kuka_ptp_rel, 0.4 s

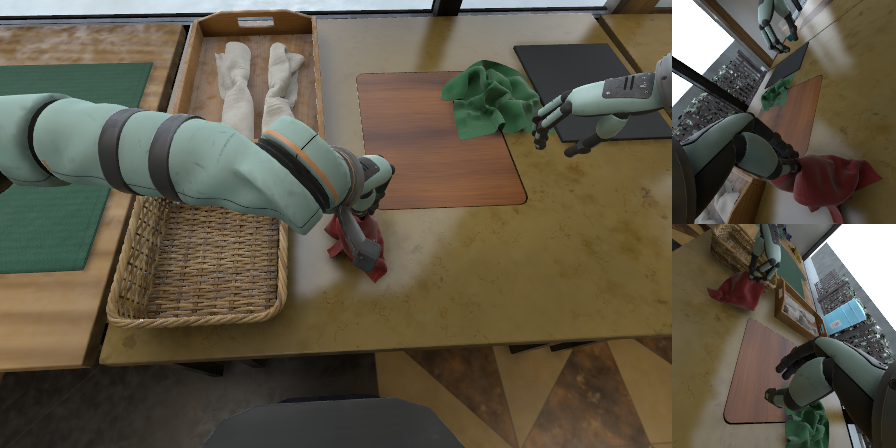R joints 33 72 3 112 122 -96 1, 494 -320 153, 8 -4 -100, 50 87 0, 23, tips 13 21 104, 18 57 105, 3 57 105. L joints 92 37 -72 123 70 -87 94, 438 -65 107, 6 -5 -100, -74 66 -8, 0, tips 10 -29 105, 19 -37 104, 4 -40 105. Torso joints 143. Base. Head -3 46. Camera 206 -6 482, 48 -3 -88, -5 -100 1

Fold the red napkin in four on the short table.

R: GRIP(23.4)
L: PTP_REL {A1 -0.74, A2 -4.61, A3 -1.46, A4 -3.65, A5 -2.72, A6 -0.18, A7 0.77}
